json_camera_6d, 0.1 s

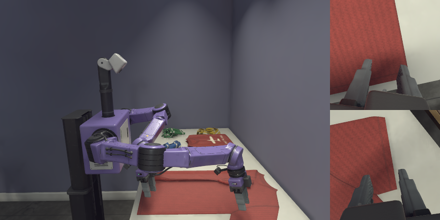R 317 377 873, 24 97 7, -54 19 -82, 41. L -67 371 990, 18 97 14, -43 21 -88, 40. Base. Camera 1456, -3 -98 -21
{"right": {"position": [0.317, 0.377, 0.873], "rotation": [0.804, -0.158, -0.573, -0.545, 0.188, -0.817], "gripper": 0.041}, "left": {"position": [-0.067, 0.371, 0.990], "rotation": [0.884, -0.103, -0.456, -0.429, 0.206, -0.879], "gripper": 0.040}, "base": [0.000, 0.000, 0.000]}

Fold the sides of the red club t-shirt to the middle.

{"right": {"position": [0.319, 0.379, 0.875], "rotation": [0.798, -0.168, -0.580, -0.550, 0.192, -0.813], "gripper": 0.041}, "left": {"position": [-0.069, 0.375, 0.984], "rotation": [0.878, -0.106, -0.466, -0.440, 0.199, -0.875], "gripper": 0.040}, "base": [0.000, 0.000, 0.000]}
